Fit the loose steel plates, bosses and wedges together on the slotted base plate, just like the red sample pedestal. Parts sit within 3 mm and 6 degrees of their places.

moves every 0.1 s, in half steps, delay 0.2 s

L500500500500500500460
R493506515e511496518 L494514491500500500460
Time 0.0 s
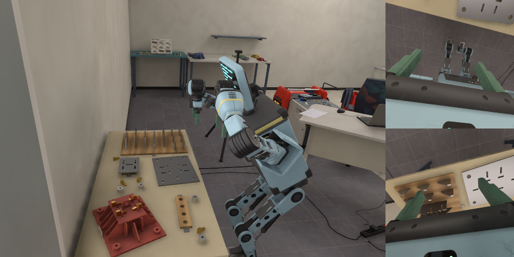C523 R512652633500600500515501401110e515631702 L542631553500600499484501599110e555612486

R483516540e530494548 L484536477500498500460e517514475
R472526564e546492569 L474558465500496500463e525526462
R465532579e559494578 L469570456e526538458
R460534586e563500577 L466576453500498500500e530536459
R460534588498500502500e555516565 L464578451500496500500e530540461
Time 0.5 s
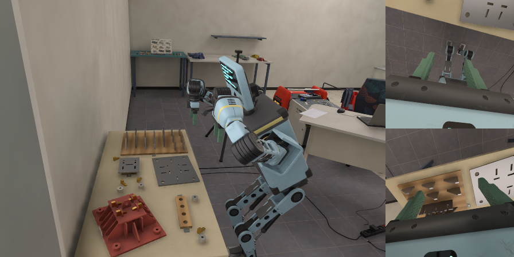C523 R508656644500600501516501401110e521630711 L538640547500600499483501598053e558615481

R462536587e549528556 L464578451500496500500e523548465
R462536587 L464580451500496500500e520552469
R466532575 L465578449500496502500e521548473
R475524560 L465578449500496502500e523544476
R483514538 L465578449500496500500
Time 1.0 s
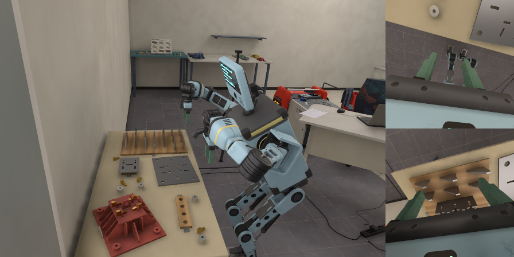C523 R497666668500600500516500401110e536635728 L528662534501600500479500598051e565628471

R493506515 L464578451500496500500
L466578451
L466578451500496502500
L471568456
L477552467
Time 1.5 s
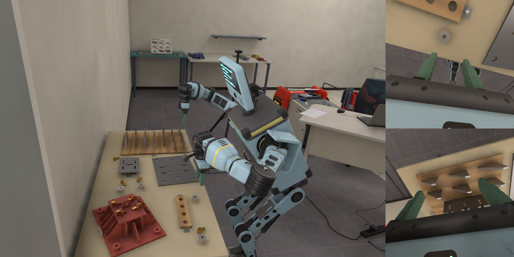C523 R494669674500600500516500401110e540638732 L517686519500600500476500597051e571642465

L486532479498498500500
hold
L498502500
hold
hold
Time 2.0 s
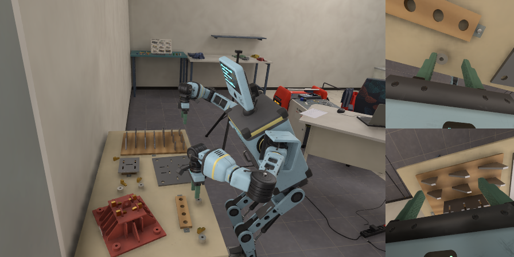C523 R494669674500600500516500401110e540638732 L514694514501600500474500597051e572645464

L519496483
L537494466
L541494463502500502500
L536496468
L520498481
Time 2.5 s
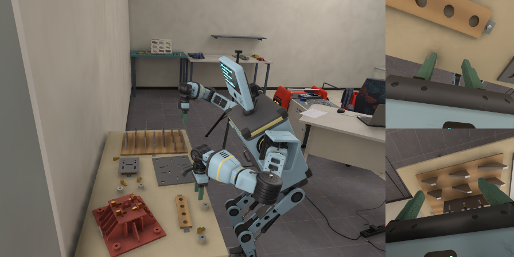C523 R494669674500600500516500401110e540638732 L518693509500600500474500597051e577645462

L505498493
hold
L500500500
L502500498
L513500486
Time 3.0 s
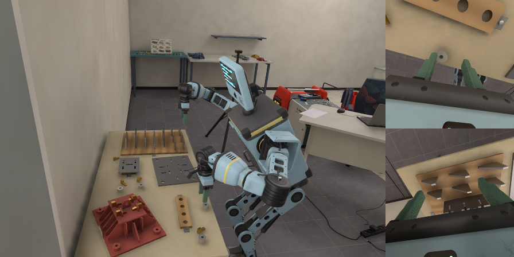C523 R494669674500600500516500401110e540638732 L522692506499600500474500597051e584646459

L523500474
L518500481
L505500493
hold
hold
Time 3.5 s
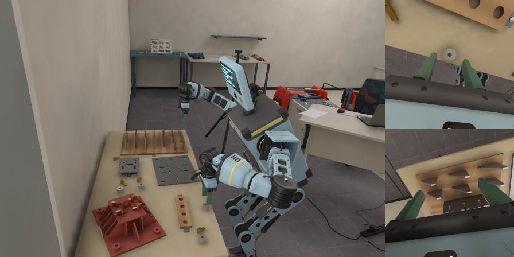C523 R494669674500600500516500401110e540638732 L526692502499600500474500597051e589646458

L500516500500500498500e496496501
L500532500
L498536500
L500536500
L500530500
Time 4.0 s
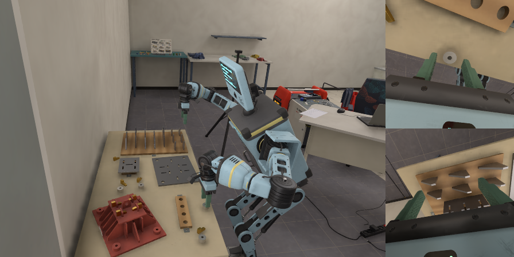C523 R494669674500600500516500401110e540638732 L525697502500600500474500597051e589646458

L502524500
hold
L500504500
hold
L500500500498502500460
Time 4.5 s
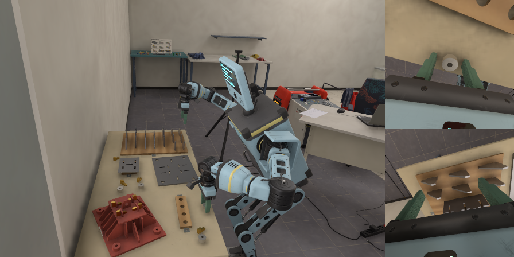C523 R494669674500600500516500401110e540638732 L525703502500600500474500597051e589648458

L500500500498502500460
L500500500500500500460
L500500500502498500467
hold
L500500500500500500500
hold
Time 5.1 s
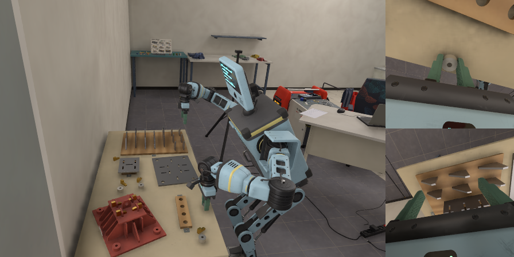C523 R494669674500600500516500401110e540638732 L525703502500600500474500597027e589648458

hold
L499474506
L496450513
R500500500 L490456535
L483478560
L477492583e429488524
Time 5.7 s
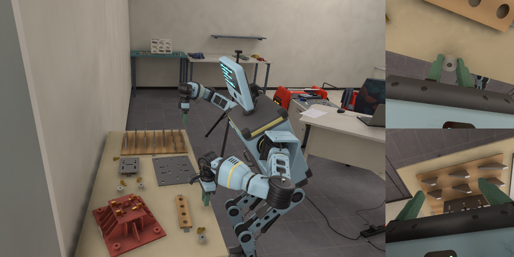C523 R494669674500600500516500401110e540638732 L525696504500600500474500597027e588647458

L474498599e414484535
L473498605
L473500605
L473500603
L473498603
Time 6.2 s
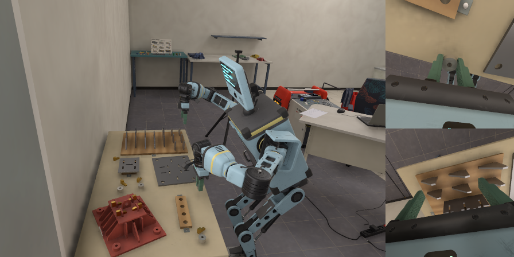C523 R494669674500600500516500401110e540637732 L518694529501600500475500597027e568644466

L473500605e420490571
L473500605
L473498603
L473500603
L473500605500500502500e442496593
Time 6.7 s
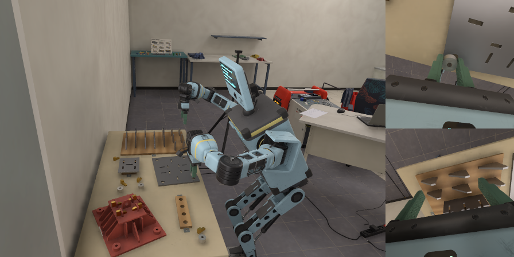C523 R494669674500600500516500401110e540638731 L511694558501600500475500597027e545642485

L473500605e450494595
L473500603e458494596
L473500603e466494596
L471498603
L472500599
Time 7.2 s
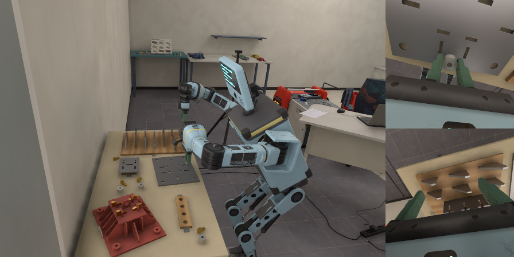C523 R494669674500600500516500401110e540638732 L504695587501600500474501597027e530642511

L478504586
L482506568
L486520544502500502500
L494532523
L497524508
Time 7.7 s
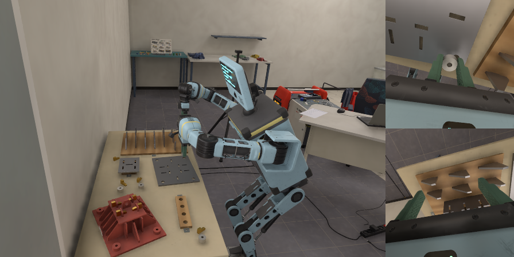C523 R494669674500600500516500401110e540637732 L498696610501600500474500597027e524642536

hold
hold
hold
L508502503
L511504508
L509506506
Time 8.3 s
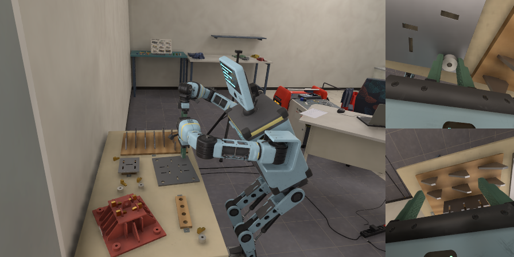C523 R494669674500600500516500401110e540637732 L498700612500600500474500597027e524645539

L504510503e500500502
L500512500
L500512500
L500508500
hold
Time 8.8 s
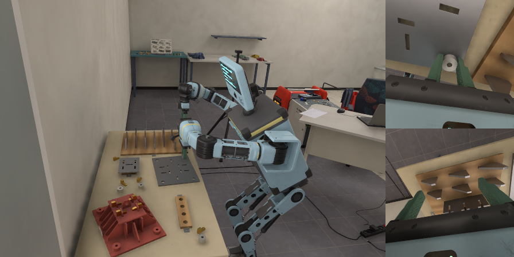C523 R494669674500600500516500401110e540638732 L499702613500600500474500597027e524646540

hold
L500506500500500500517
hold
hold
L501506496
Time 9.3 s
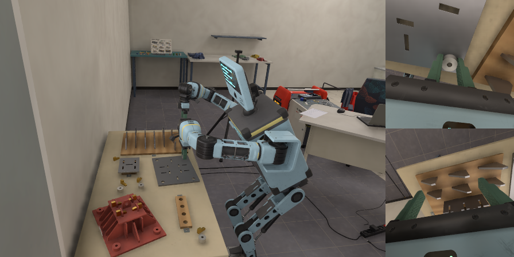C523 R494669674500600500516500401110e540638732 L499702613500600501474499597033e524646540

hold
hold
L502484488
L504466478
L506466456500496500500
L510482433500492500500e507486430
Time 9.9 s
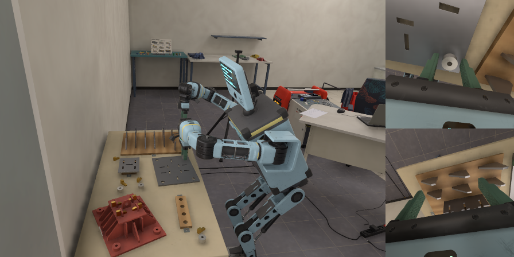C523 R494669674500600500516500401110e540638732 L499701613500600500474500597044e524645539

L512494411500490498500e512490411
L512498399500490498508
L515498393500490500500
L515496393500490500500
L516498391498490498500
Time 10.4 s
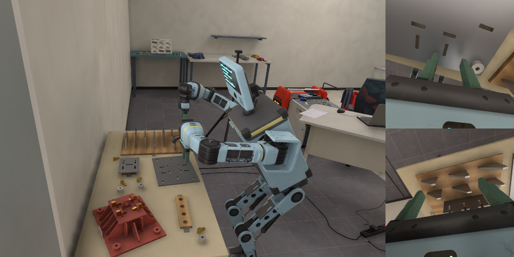C523 R494669674500600500516500401110e540638732 L502696593500600501468499595044e527642519

L516498391498490498500e547494407
L515498393500490498500
L515498393500490500500
L516500391498490500500
L516498391498490500500
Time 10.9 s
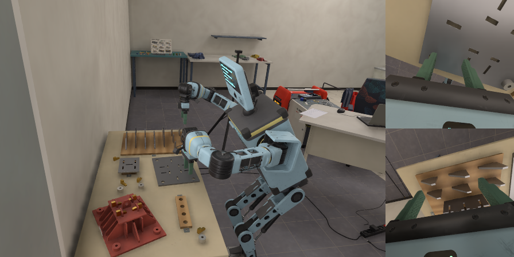C523 R494669674500600500516500401110e540638732 L506695563500600501459499591052e539642492

L515498393500490498500e571502432
L513498393500490498500e574496438
L513496393498490500500
L516496391498490500500
L516500391500490500500
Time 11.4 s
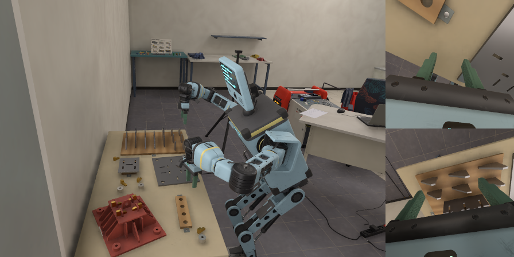C523 R494669674500600500516500401110e540638732 L510695533500600501450499587052e558643472

L516500391500490500500
L515498393498490500500
L513496393498490500500
L513498393500490500500e560500481
L516500391500490500500e553500485
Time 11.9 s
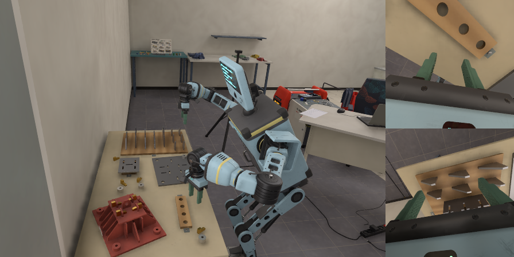C523 R494669674500600500516500401110e540638732 L514694503500600500442500582052e579645461

L516498391498490500500e547500488
L516498391498490500500e540500491
L515498393498490500500
L515498397498490500500
L512498413498492500500
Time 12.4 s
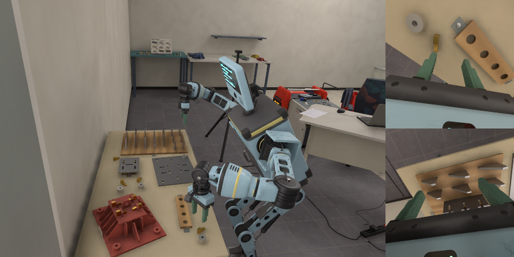C523 R494669674500600500516500401110e540638732 L517694473500600500435500576052e593646457

L508498434500494500500
L504500464500496500500
L502500488
hold
hold
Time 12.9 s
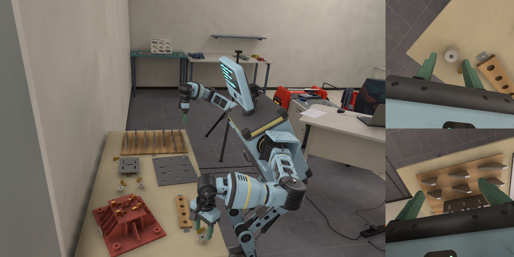C523 R494669674500600500516500401110e540638732 L520693453500600501430500571052e597646457

L497522506
L494542509498500502500
L497544508
L499534504
L500518500
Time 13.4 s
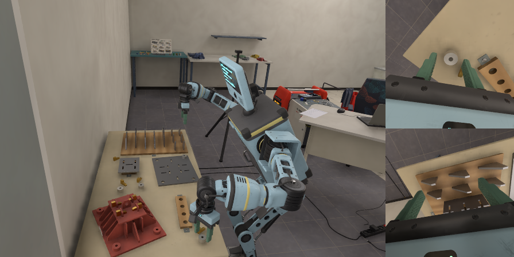C523 R494669674500600500516500401110e540638732 L519698454500600500430500571052e597647457

hold
hold
L500500500500500500460
L500500500500500500460
L500500500500500500460
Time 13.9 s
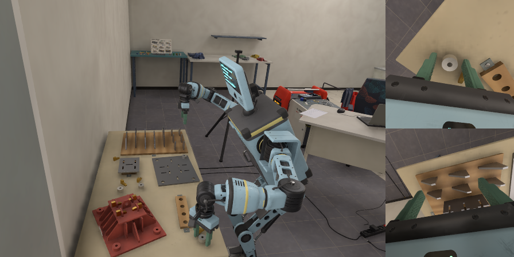C523 R494669674500600500516500401110e540638732 L519703454500600499430500571052e597648457

L500500500500500500468
hold
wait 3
L499474506
L499450516
L497456540
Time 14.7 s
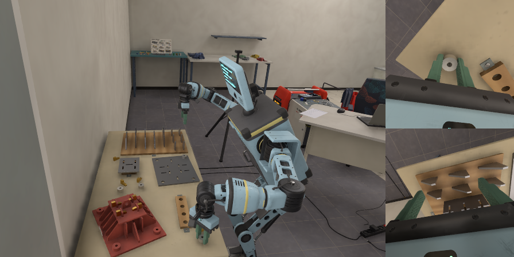C523 R494669674500600500516500401110e540638732 L519703454500600499430500571027e597648457

L494478566
L492492588e484492501
L492498602e477490504
L492498610e466492506
L492500612
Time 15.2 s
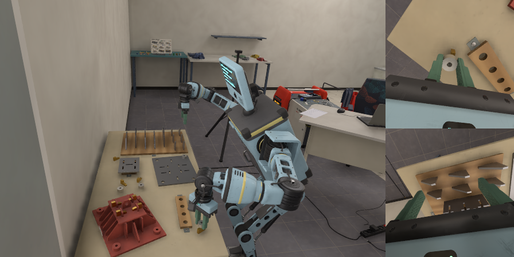C523 R494669674500600500516500401110e540638732 L518694470500600499430501571027e594646457

L492500610502500500500
L492500610
L492500610
L490500610e435492523
L490500610502500500500e432490528
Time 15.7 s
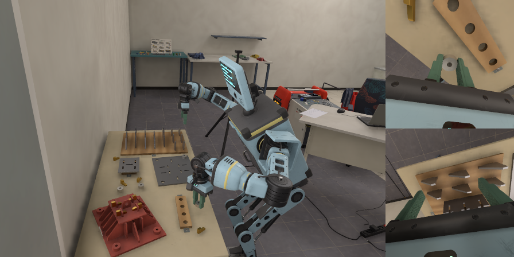C523 R494669674500600500516500401110e540638732 L517694498500600499430501571027e584645460

L492498610e429490534
L492498610e425490541
L491500608e422492551
L490500610e423496555
L492502608e426498560
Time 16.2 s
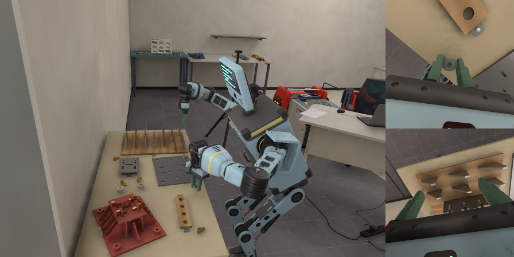C523 R494669674500600500516500401110e540638731 L515694528500600499430500571027e564643469

L493502594e436496560
L494504576e450496554
L497518550
L497528526
L498520510
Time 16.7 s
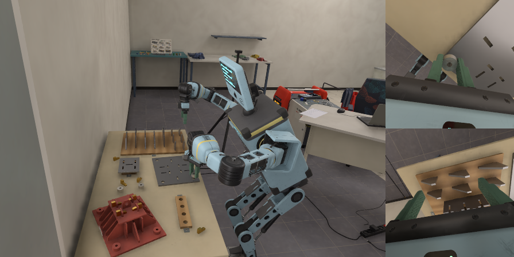C523 R494669674500600500516500401110e540638732 L513695555500600499430500571027e545642485

L500506502
hold
hold
L500508500
L502516500
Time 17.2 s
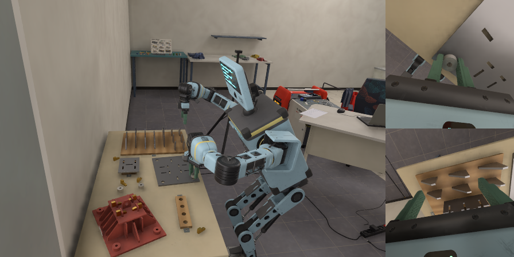C523 R494669674500600500516500401110e540638732 L512699559500600500430500571027e543644487

L502518500
L500514500
L500510500
hold
hold
